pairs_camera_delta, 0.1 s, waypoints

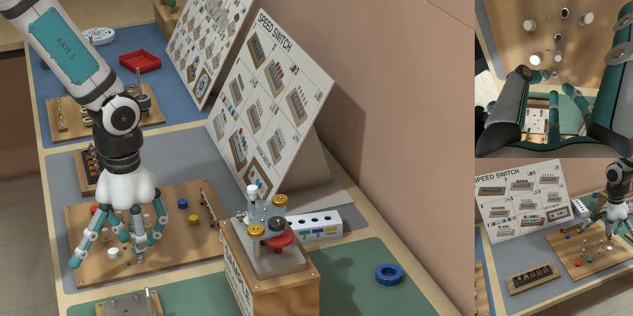R -177 141 1351, 6 86 50, 85 22 -48, 31, tips 0 -23 147, 112 -36 129, 14 19 147, -14 19 147, -111 -36 131. Camera 1642, -6 -86 -50

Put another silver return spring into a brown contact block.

position x=+0 y=-1 z=+0 grip=-1 thumb thumb_x=+0 thumb_y=+1 thumb_z=+0 index index_x=-1 index_y=+0 index_z=+1 middle middle_x=+0 middle_y=+0 middle_z=+0 ring ring_x=+0 ring_y=+0 ring_z=+0 little little_x=-2 little_y=+0 little_z=-2
